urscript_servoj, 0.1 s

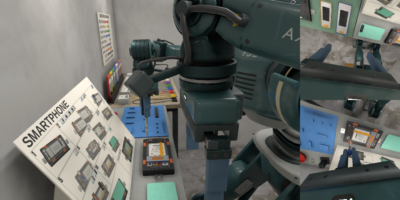R joints 91 31 -81 112 -86 98 54, 390 -79 965, 0 0 -100, -47 88 0, 13. L joints 140 79 -112 129 114 -105 51, 300 315 1052, 0 0 -100, 0 -100 0, 110. Torso joints 346. Base. Camera 368 562 1248, 1 -94 -35, -100 1 -5
servoj([1.5859, 0.5364, -1.4182, 1.9542, -1.4986, 1.7097, 0.9381]) # right
rq_move(225) # right
servoj([2.4349, 1.3737, -1.9596, 2.2507, 1.9908, -1.8257, 0.8988]) # left
rq_move(0) # left
set_torso([0.346])
set_base([0.000, 0.000, 0.0000])

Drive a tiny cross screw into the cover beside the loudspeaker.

servoj([1.5945, 0.5377, -1.4366, 1.9534, -1.4918, 1.6979, 1.4468]) # right
rq_move(255) # right
servoj([2.4357, 1.3719, -1.9583, 2.2496, 1.9936, -1.8266, 0.8998]) # left
set_torso([0.345])
